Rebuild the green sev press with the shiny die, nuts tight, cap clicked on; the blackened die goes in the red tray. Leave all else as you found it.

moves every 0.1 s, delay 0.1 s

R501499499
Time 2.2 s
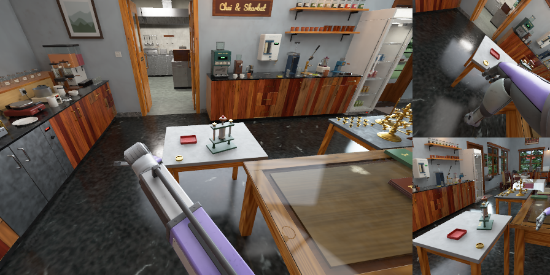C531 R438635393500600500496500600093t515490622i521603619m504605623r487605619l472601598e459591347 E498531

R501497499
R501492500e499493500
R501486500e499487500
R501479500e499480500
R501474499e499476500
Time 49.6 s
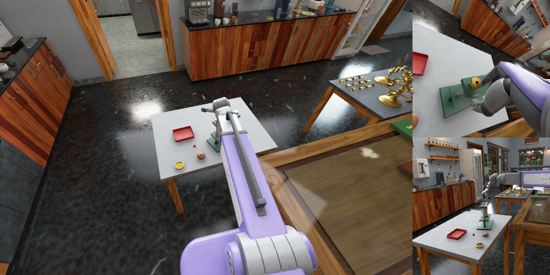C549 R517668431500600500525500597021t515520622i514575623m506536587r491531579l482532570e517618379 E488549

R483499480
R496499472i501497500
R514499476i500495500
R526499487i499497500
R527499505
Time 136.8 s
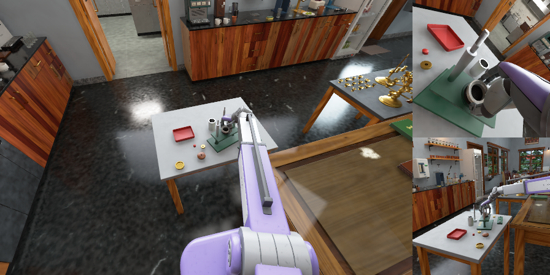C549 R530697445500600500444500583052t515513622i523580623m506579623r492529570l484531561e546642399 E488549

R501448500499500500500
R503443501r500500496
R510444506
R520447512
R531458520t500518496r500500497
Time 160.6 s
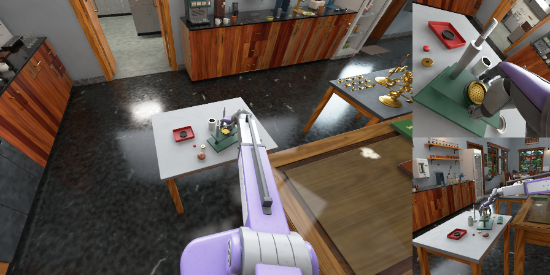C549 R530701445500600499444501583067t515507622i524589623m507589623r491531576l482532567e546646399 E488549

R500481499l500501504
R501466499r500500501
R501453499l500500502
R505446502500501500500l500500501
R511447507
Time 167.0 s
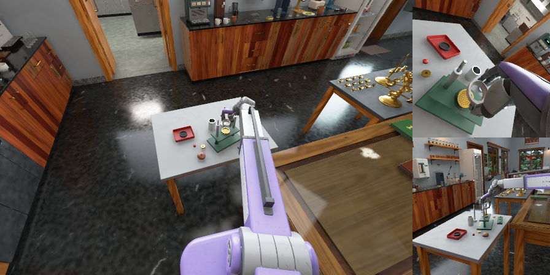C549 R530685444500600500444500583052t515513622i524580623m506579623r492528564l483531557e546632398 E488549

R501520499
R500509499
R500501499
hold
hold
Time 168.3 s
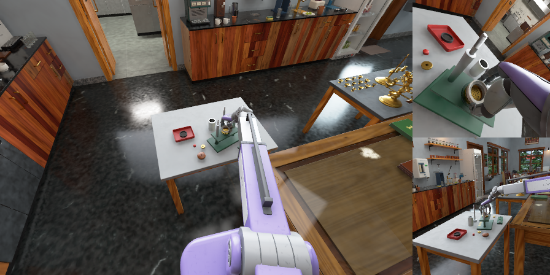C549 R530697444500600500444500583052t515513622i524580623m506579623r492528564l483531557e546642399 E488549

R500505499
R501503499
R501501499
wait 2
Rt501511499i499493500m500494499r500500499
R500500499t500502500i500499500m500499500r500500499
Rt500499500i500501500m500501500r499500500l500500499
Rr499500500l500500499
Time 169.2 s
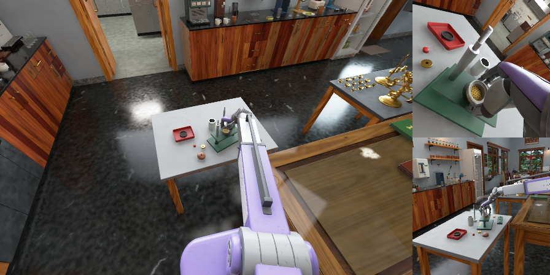C549 R530699444501600500445501583054t515511623i524581623m506581623r492528564l483531556e546644399 E488549

Rt500499500i500501500m500501500r500500499l500500501
Ri500501500m500501500r501500500l500500501
Rt500496500i500504500m500504500
Rt500493499i500508500m500508500r500501505l500500502
Rr499501506l500500505
Rt500498500m500505500r499501509l500501509
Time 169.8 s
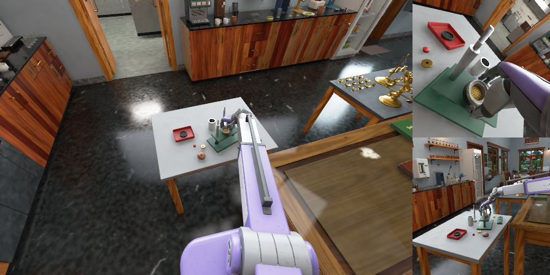C549 R530699444501600500444501583069t515505622i524589623m506588623r492529568l482531559e546644399 E488549

R501496500r499502508
R500487500t500501500r500502506l500501505
R500477499t500502500i499498500m500497500r500502504l500501506
R500472499t500502500i499500500m500499500l500500505
R497474504t500508500i499498501m500497500r499500500l500500503
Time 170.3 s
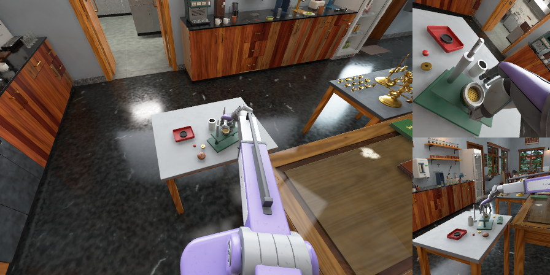C549 R530693444501600500445501583068t515506622i524589623m506589623r492531577l482532568e546640398 E488549

R490482513t500501500i500497500r499500500l500500502
R482491523t500501500i500498500r500500499l500500501
R475500532t500507499i500495500m500495499r501499497l501500499
R470506538t500501500i500499500m500499500r501500500l500500501
R468511541t500499500
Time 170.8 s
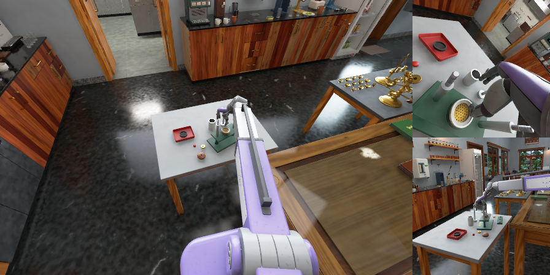C549 R522688455501600499444501583057t515512622i523585623m506585623r492531577l482532569e541634407 E488549

R470514538r500500501
R474517533
R480519524501499501500
R489519514
R497515504
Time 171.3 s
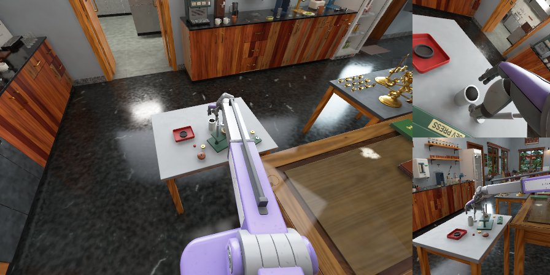C549 R509697472501600499444501583061t515510622i523585623m506586623r492531579l482532571e529641425 E488549

R500508500
hold
hold
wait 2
R501503498500501500500
R501509498t500501500i500499500m500498500
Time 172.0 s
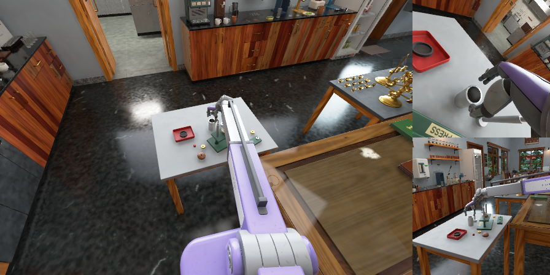C549 R508700472500600500444500583061t515509622i523585623m506586623r492531579l482532571e528645427 E488549

R501514498t500505500i500495500m500495500
R501517499
R501517499i500496500m500495500
R501514499t500502500i500496500m500495500
R500507499i500496500m500495500
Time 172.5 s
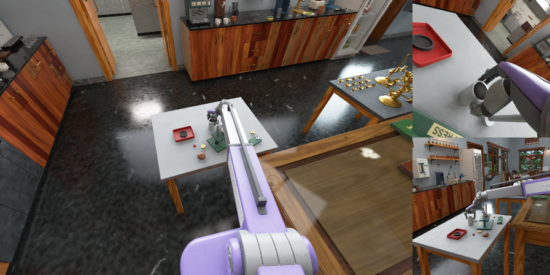C549 R509708472500600500444500583051t515514622i523580623m506580623r492531579l482532571e528652427 E488549

Rt500502500i500495500m500494500
Rt500503500i500495500m500494500
Rt500499500i500495500m500500499
Rt500505499i500498500m500497499r500500499
Rt501517497i500494499m500492498r500499496l501500497
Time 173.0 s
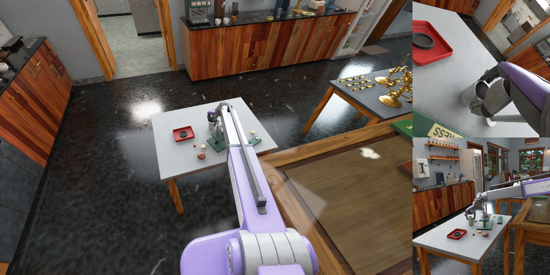C549 R508710472500600500444500583046t515514622i523575623m506576623r492531579l482532571e528654427 E488549

Rt502527493i499489498m500487496l502499496
Rt502528493i499487498m500486496r500499496
Rt502528492i499486498m500484495r500499496l502499496
Rr500499496l502499496
Rt502528492i498486498r500499496l501499496
Rr500499496l501499496
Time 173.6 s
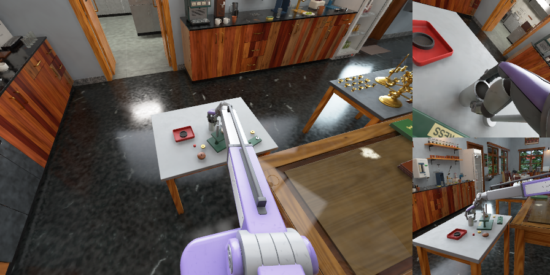C549 R508710472500600500444500583042t515517622i524574623m507574623r492530573l483530564e528654427 E488549

hold
R501494499r500499496l500500498
R501486499
R502473497500500501500t503528492r500499496l500501499
R504459494
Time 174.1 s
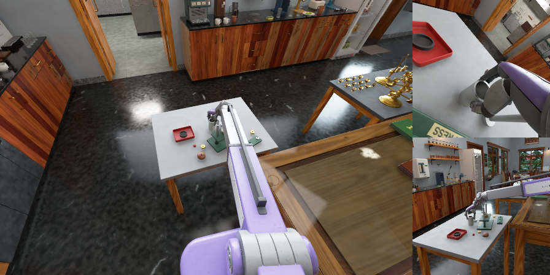C549 R508708472500600500444500583042t515517622i524574623m507574623r492528568l483530560e528652426 E488549

R509450489502500501500r500500496l501501499
R515449481503500502500
R521453474503500503500l500501499
R525458468504500503500
R529464463505500503500
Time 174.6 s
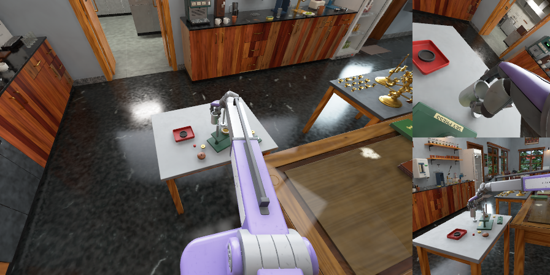C549 R514685465497600503445496583042t516516622i524574623m507574623r492528565l483531557e534634417 E488549

R531472458505500504500r499501498
R532481459505500504500
R529491462505500503500
R521502472503500502500
R512511484
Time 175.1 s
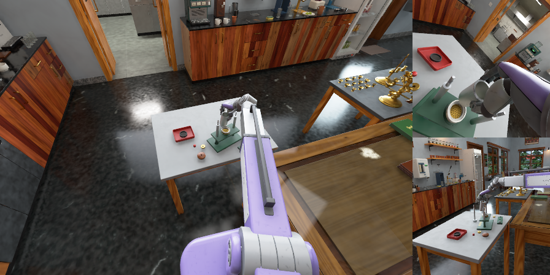C549 R528673446492599513445485582042t516516622i524574623m507574623r492529564l483531557e548626394 E488549

R505512495500500501500
hold
R500501499500500500500
R500498499
hold
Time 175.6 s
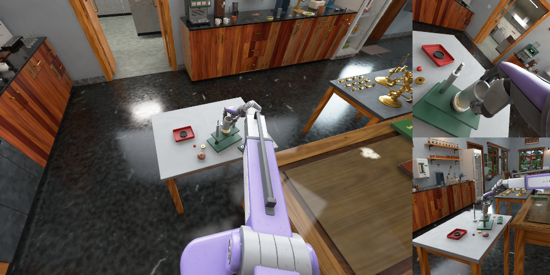C549 R531677442490599514446483582042t516516622i524574623m507574623r492529564l483531557e551630390 E488549

hold
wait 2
R500504500
R500509500
R500510500
R500506500
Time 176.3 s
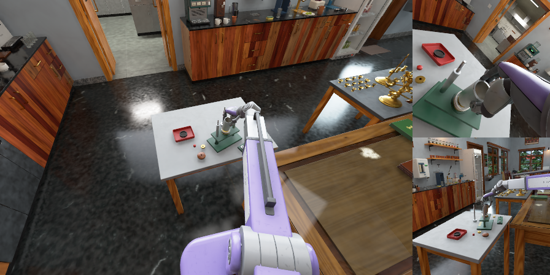C549 R531680443490599514446483582042t516516622i524574623m507574623r492529564l483531557e551632390 E488549

R501502498
R502500496
R501500497498500499500
R500500500495500497500
R498500503493500495500
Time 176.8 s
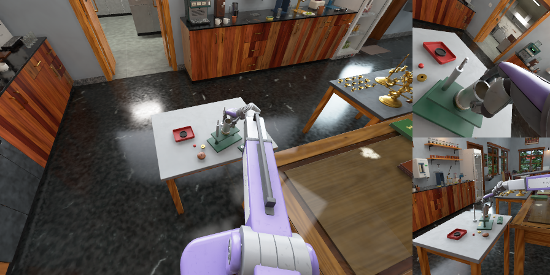C549 R531682442491599512445485582042t516516622i524574623m507574623r492529564l483531557e551633390 E488549

R498500504493500495500
R497501504493500495500
R497501504494500496500
R497500503496500497500
R498499502
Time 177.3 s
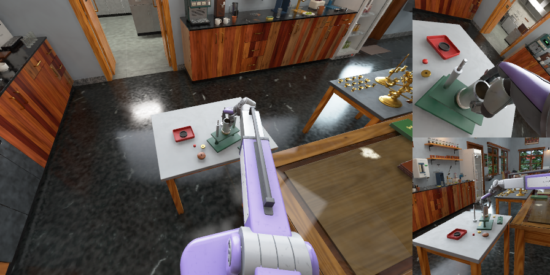C549 R530683444499600500445499583042t516516622i524574623m507574623r492529564l483531557e547630397 E488549

R499499501
hold
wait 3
R501500499t501515497i499493499m499492498r500500499
Rt500499500i500499500m500499500r500499500
Ri500501500m500501500r499500500
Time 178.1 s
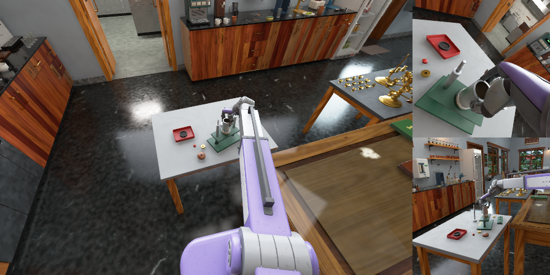C549 R530683445500600499445500583043t516516622i524574623m506574623r492529564l483531557e546630399 E488549

Rr500501500
Rt500500499i500501500m500501500r500501500
Rt500499500i500501500m500501500r500500499
Rt500495500i500505500m500505500r500499500l500500501
Rt499493500i500509500m500509500r500500505l499501504
Ri500509500m500509500r500499506l500500506
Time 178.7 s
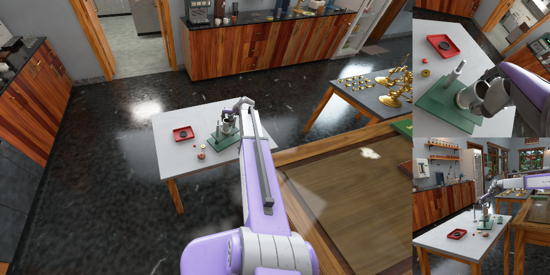C549 R530683445500600499445500583049t516513622i524577623m506577623r492529565l483531557e546630399 E488549

R500498499t499498500r499502509l500500509
R500490499t500501500r499502508l500501507
R500482499r500501503
R501476499t500501500r500501503l500501502
R501476499r500501502l500500504
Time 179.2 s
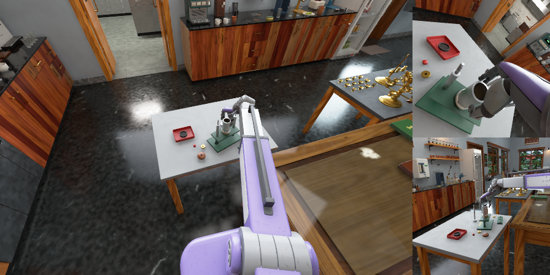C549 R530680444500600499445500583063t515509622i524586623m507586623r491530576l482532567e546627399 E488549

R501484499
hold
hold
hold
Ri499501500m500499500
Rt500496501i498505499m499490498
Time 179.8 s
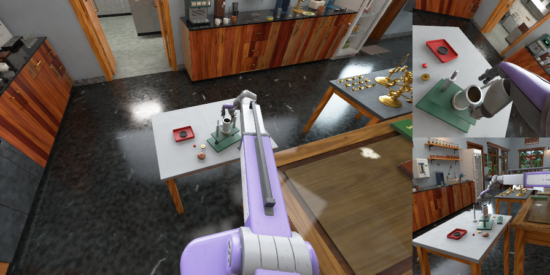C549 R530674444500600499445500583062t515509622i524586623m507586623r491531578l482532570e546622398 E488549

Rt500489501i495511498m498471489
Rt500484500i494514496m499459476
Rt500486499i494512496m501463469
Rt500491499m501479476
Rm501492487
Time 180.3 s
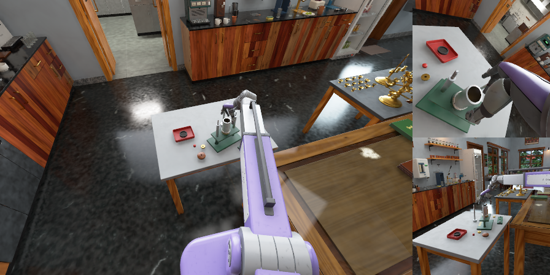C549 R530674444500600499445500583064t515493622i517602619m506541596r491531578l482532570e546622398 E488549

Rm500497494
hold
R500497505t500504500i499497501
R500494514499500500500t500508500i499494502
R501490527498500499500t500510500i499491502
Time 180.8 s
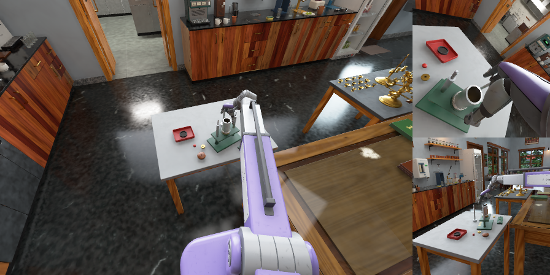C549 R530673445500600499445500583064t515491622i516603619m506536587r491531578l482532570e546622399 E488549

R501488540498500498500t500510500i500490503
R501487550498500498500t500510496i500491498
R502489554497500498500t500511489i500491493
R502495552497500498500t500510487i500491487
R501505547498500498500t501509489i501490486
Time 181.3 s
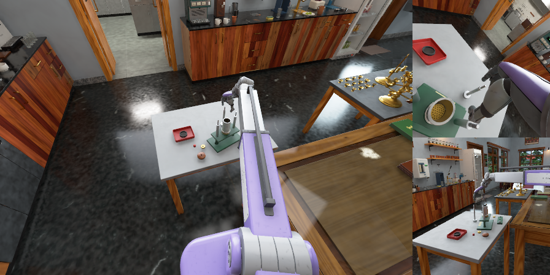C549 R531668466503600495445506583039t515508618i515588619m506536587r491531578l482532570e546616422 E488549

R500513534499500498500t501509493i502490491
R501519517t502509495i502490496
R501517504t501510496i501490498
Rt501504498i501494499
Rt500504499i500495499
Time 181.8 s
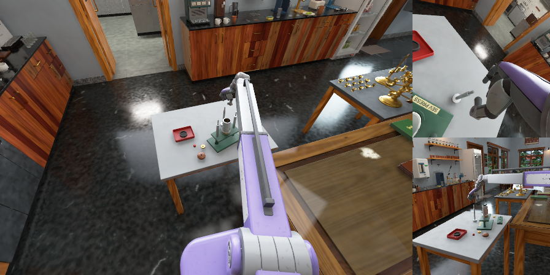C549 R531675480505600492445510583017t517522605i517572606m506536587r491531578l482532570e545621438 E488549

Rt500503500i500497500
Ri501496499m500500499r500500499l501500500
Rt500499500i500499500m500501500r500500499l500500501
Rt500501500r500500499
Rt500504498i500495498m500500499r500500498l501500499
Rt500501500i500501500m500500501r499500500l501501500
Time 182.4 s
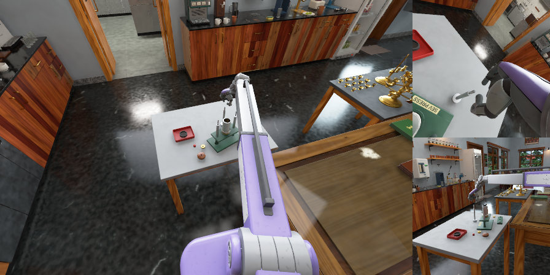C549 R531675480505600492445509583010t517527604i518567605m506536586r491531578l481532570e545622438 E488549

Ri500501500r500500501
Rt500499501m500500501r500500501
Rl500500501
hold
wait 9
R500492500500505500500
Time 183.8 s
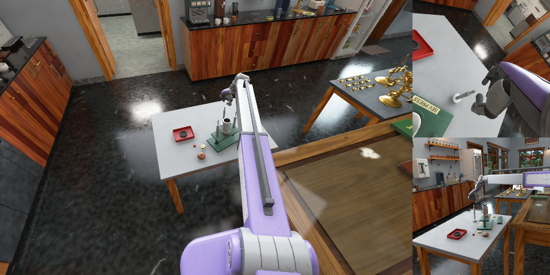C549 R531675480505600492445509583009t517528604i518567605m506536587r491531579l482532571e545622438 E488549

R500486500500510500500
R500487500500512500500
R500495500500510500500
R500506500500507500500
R500513499
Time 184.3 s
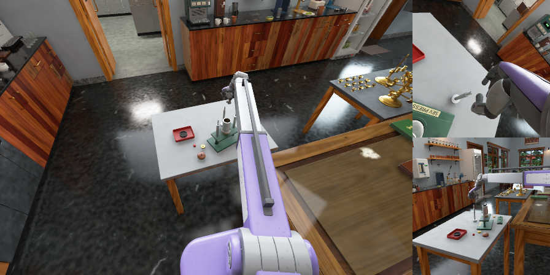C549 R531672481504600491458510590009t517528604i518567605m506536587r491531579l482532571e543619436 E488549

R500510499
hold
hold
R500499499
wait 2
R500505499
R500513499
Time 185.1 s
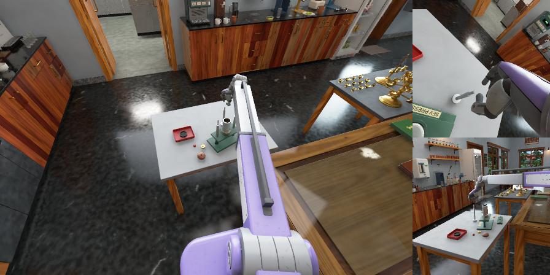C549 R531676481504600491460510591009t517528604i518567605m506536587r491531579l482532571e542622436 E488549

R500522499
R500527499t501502500i500499500
R500531499t500505500i500496500
R501531499
R501527499i500495500
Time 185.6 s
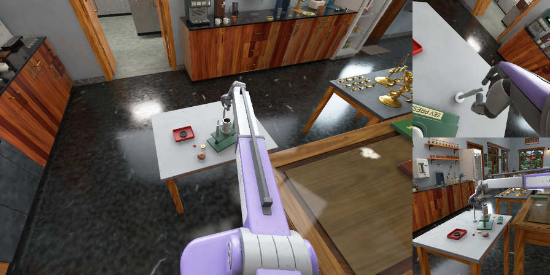C549 R531687481504600491460510591006t517530604i518566605m506536587r491531579l482532571e542632436 E488549

R501521499i501495499
R500511499t501502500i501495499
Ri501495499
Rt500502500i499500500
Rt500504497i501495497m500500498r500499498l501500499
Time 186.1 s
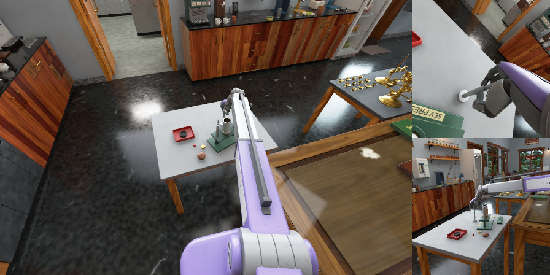C549 R531697480504600491460510591000t518533604i519560604m506536587r491531579l482532571e542640436 E488549

Rt501511494i502489493m500498496r500499496l501499496
Rt502515491i504484489m500498496l502499496
Rm500498496r500499496l502499496
Rt502517491i503485490m501498496r500499496l502500496
Rm501499496r500499496l501499496
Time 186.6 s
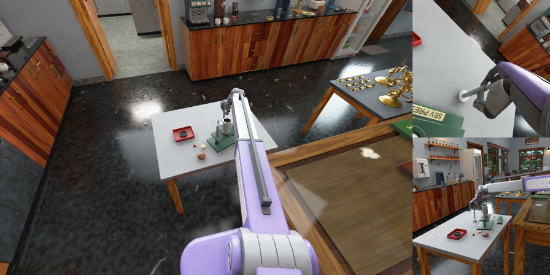C549 R531697480504600491460510591000t518535604i519558603m506534582r492530575l483531566e542640436 E488549

Rt502516490m500499496r500499496l501499496
Ri503484489m500499496r500499496l501499496
Rm500499496r500499496
Rm500499496r500499496l500500498
Rm500499496r500499496
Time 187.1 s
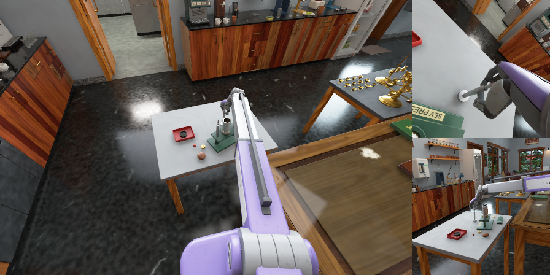C549 R531697481504600491460510591000t517536604i519558604m507532575r492528569l484530559e542640436 E488549

hold
R500494499m500500497r500500496l500501499
R500486499
R500471499
R501456498
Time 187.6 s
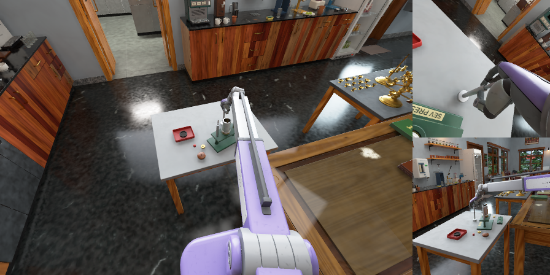C549 R531692480504600491460510591000t518536604i519558604m507532571r492528565l483531557e542636436 E488549

R501444495
R500440490500499500500m500501499r500501498l501500500
R500440484500498500500
R501441478500497500500
R501446471499496500500
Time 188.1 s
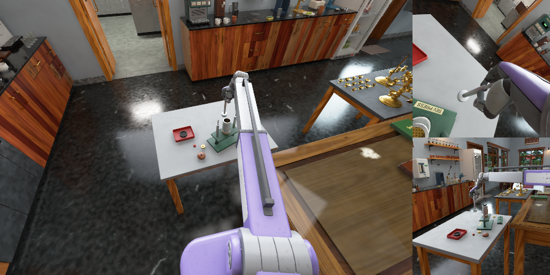C549 R531666476504600492458509590000t518536604i519558604m507533570r492529565l483531556e542616432 E488549

R501451465499495500500
R501457458500494501500
R501463452500493501500
R501473450499493500500
R501485453499494500500
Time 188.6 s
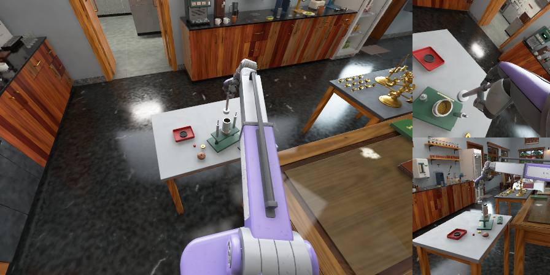C549 R531644456505600492449509586000t518536604i519558604m507533570r492529565l483531556e544596415 E488549

R501499465499495500500
R501511481
R500513493
R500507498
hold
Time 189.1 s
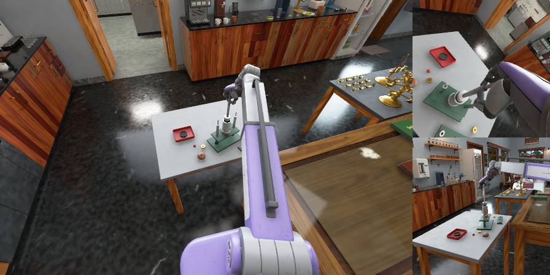C549 R531646444505599492445510583000t518536604i519558604m507533570r492529565l483531556e545597402 E488549

hold
hold
hold
hold
hold
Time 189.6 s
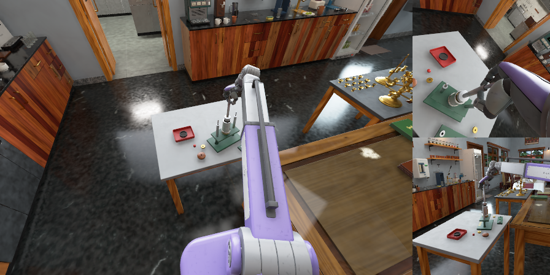C549 R531647444505599491445510583000t518536604i519558604m507533570r492529565l483531556e545597403 E488549

R501499499
R501501499
R502503500
R501504499
R501504499
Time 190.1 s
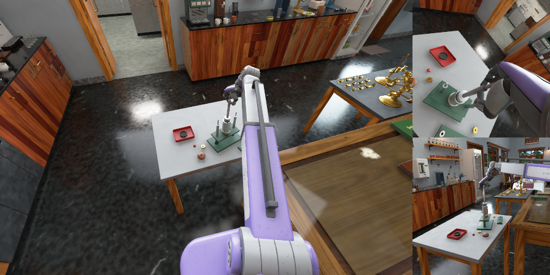C549 R531648445505599491445510583000t518536604i519558604m507533570r492529565l483531556e545598403 E488549

R500504499
R500502499
hold
hold
hold
R501498499
